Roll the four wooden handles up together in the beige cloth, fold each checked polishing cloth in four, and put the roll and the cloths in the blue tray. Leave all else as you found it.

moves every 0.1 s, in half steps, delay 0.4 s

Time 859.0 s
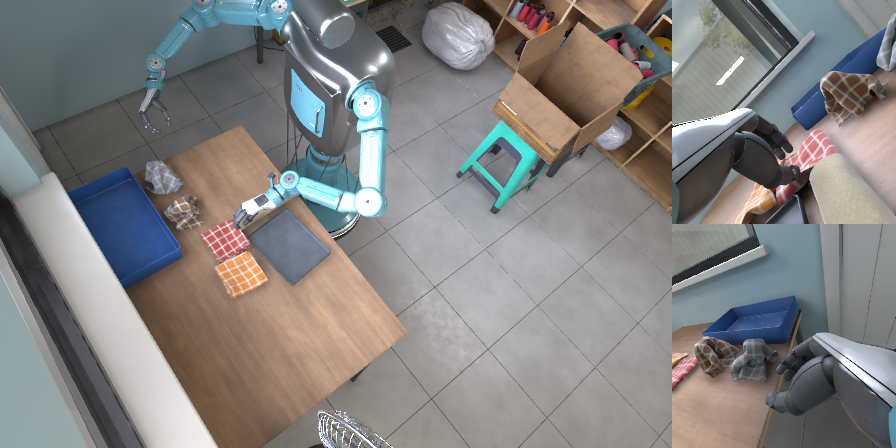C560 R388850534559556442422520440030t515524625i521569625m504570625e421796630 L467857447460586469568551552021t515471624i521436626m504436625e569810446

L494474513507500492500
L494478510504500493500
L495486504503500495500
L499496502
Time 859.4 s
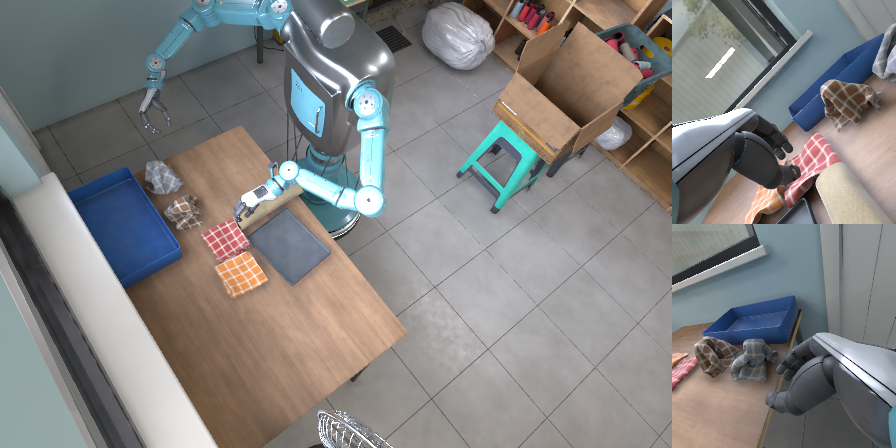C560 R388850534559556442422520440030t515524625i521569625m504570625e421796630 L467849450467591474572542555021t515471624i521436626m504436625e566807444

hold
hold
R504500498500500507500t500504500i500498500m500498500
R509498494502500515500t500503499i500499500m500499500
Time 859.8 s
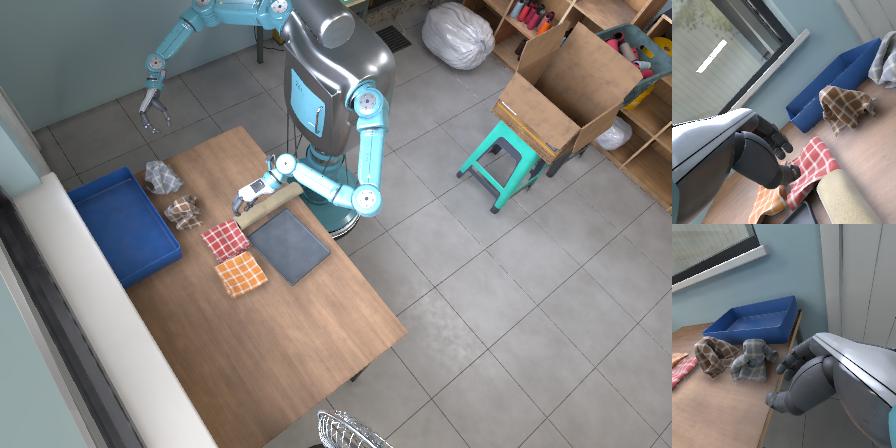C560 R388850534559556442422520440030t515524625i521569625m504570625e421796630 L466846452471593477574537556021t515471624i521436626m504436625e564805444

R511498493503502518500t501509498i500495499m500498499
R511498493504502521500t500501500i500497500m500497500
R512502491503502523500t500505499i500497499m500498500
R513502489503502523500t501511497i499494498m500497499
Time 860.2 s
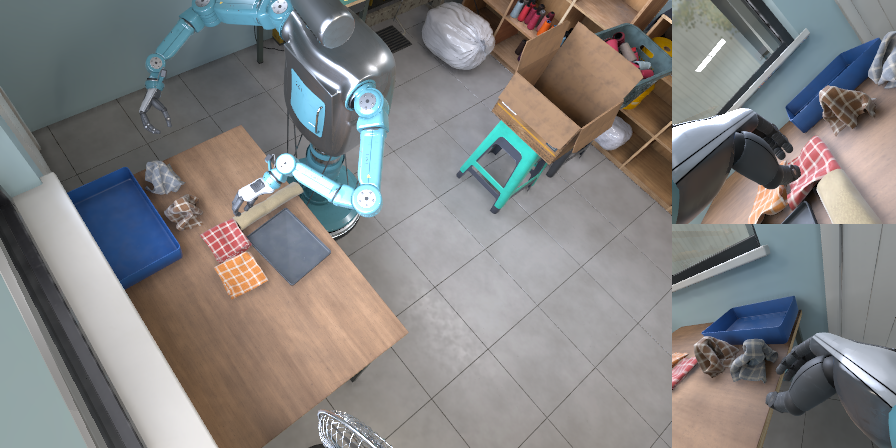C560 R388850534557558442422518440027t515526625i521568625m504569625e421795631 L466846452471593477574537556021t515471624i521436626m504436625e564805444

R513502489504502524500t500499500i500501500m500501500
R514502488503502525500t500502500i500498500m500499500
R520504486502498520500t499492502i500503502m500500501e494482491
R514502492502498515500t500499500i500501500e507526511
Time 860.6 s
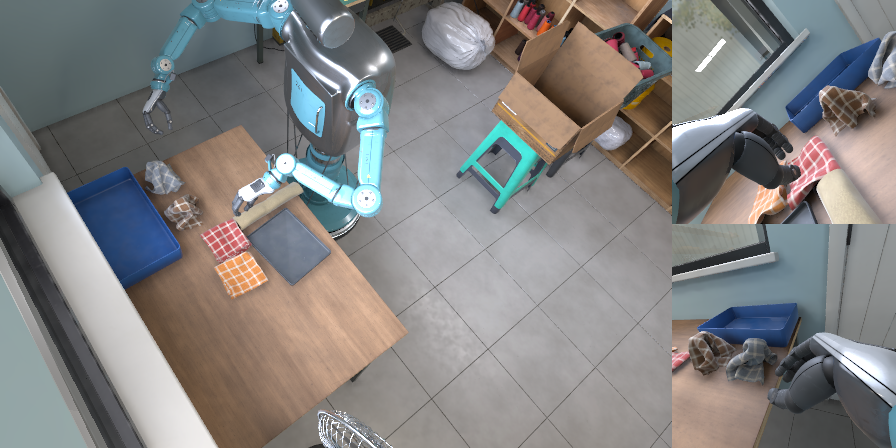C560 R390850532546568443419507442018t515531623i521564624m504566625e420791633 L466846452471593477574537556021t515471624i521436626m504436625e564805444

R505506499503502514500t500495502i500502501e514542520
R502502497501504514500t500497501 L499498502
R508504491502502520500
R513508487504502528500
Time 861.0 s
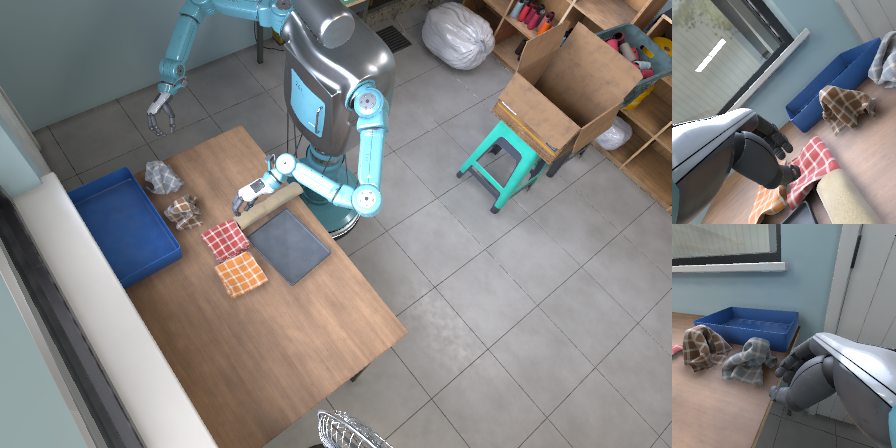C560 R394851529535576445419495442018t515532623i521564625m504566625e419788633 L466846452471593477574537556021t515471624i521436626m504436625e564805444

R515510486504502533500
R517510484504504535500
R517510484503504537500
R516512482503502537500
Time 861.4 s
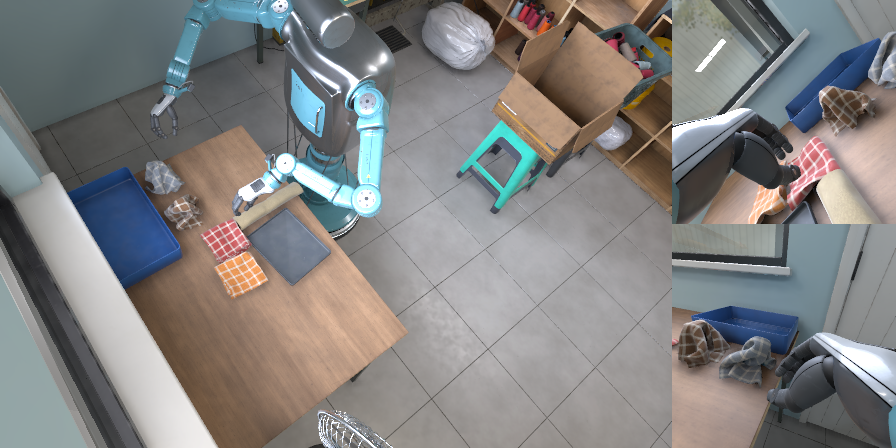C560 R395853528521581446420483443022t515528625i521565626m504566625e422797635 L466846452471593477574537556021t515471624i521436626m504436625e564805444

R516514482503504537500
R518514483500508535500
R517516484499510532500
R515516483497512531500
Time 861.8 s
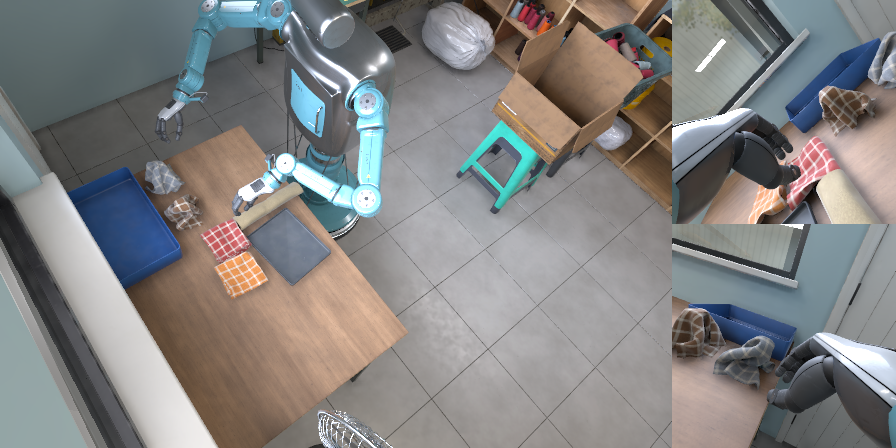C560 R397855525501585448424466444022t515528625i521565626m504566625e426808634 L466846452471593477574537556021t515471624i521436626m504436625e564805444

R511518481496512530500
R509520482497512528500
R508520484499510525500
R508520484498508522500
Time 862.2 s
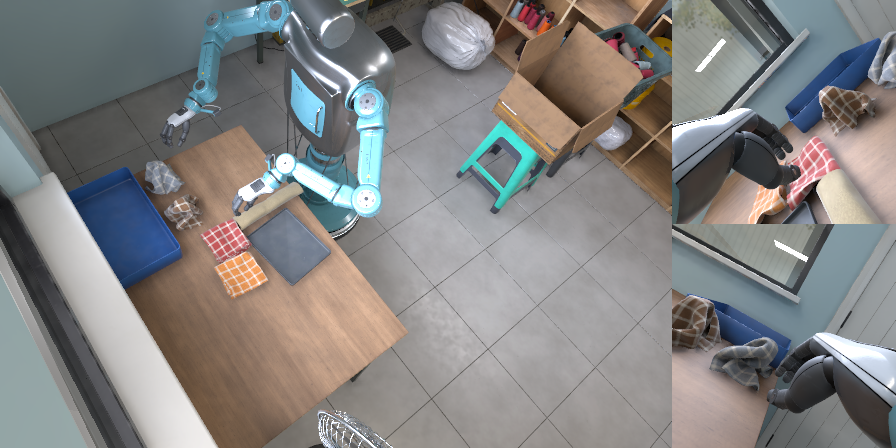C560 R400858521473582449432446449022t515528625i521565626m504566625e432820630 L466846452471593477574537556021t515471624i521436626m504436625e564805444

R505520484498508522500e522530471
R504522486499508521500e520526470
R500524484498508520500e521526469
R497528482497508517500e522526464
